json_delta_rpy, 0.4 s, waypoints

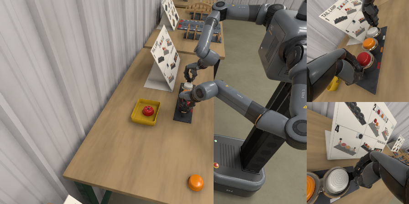R 469 -50 76, 1 1 -100, 72 -69 0, 16, tips 11 30 122, 25 63 124, 6 63 124, -13 40 60. L 462 215 73, 0 0 -100, -72 70 0, 10, tips 18 -35 122, 24 -57 122, 6 -66 124, -14 -43 56. Base. Camera 488 960 767, 15 -72 -68, -97 -23 3

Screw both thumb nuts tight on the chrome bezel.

{"right": {"position": {"x": 2.2, "y": 0.5, "z": 0.0}, "rotation": {"roll": -0.2, "pitch": 0.3, "yaw": -21.0}, "grip": 0.01, "thumb": {"thumb_x": 11.4, "thumb_y": 30.0, "thumb_z": -12.0}, "index": {"index_x": -1.0, "index_y": -13.1, "index_z": -4.5}, "middle": {"middle_x": 0.0, "middle_y": -12.5, "middle_z": -5.5}, "ring": {"ring_x": 0.0, "ring_y": 0.0, "ring_z": -1.2}}, "left": {"position": {"x": 7.3, "y": 5.9, "z": 0.3}, "rotation": {"roll": 0.4, "pitch": -0.4, "yaw": -0.5}, "grip": 0.01, "thumb": {"thumb_x": 1.5, "thumb_y": -24.4, "thumb_z": -10.3}, "index": {"index_x": 0.0, "index_y": 5.0, "index_z": -2.0}, "middle": {"middle_x": 0.0, "middle_y": 15.0, "middle_z": -6.0}, "ring": {"ring_x": 0.1, "ring_y": 0.0, "ring_z": -0.1}}}
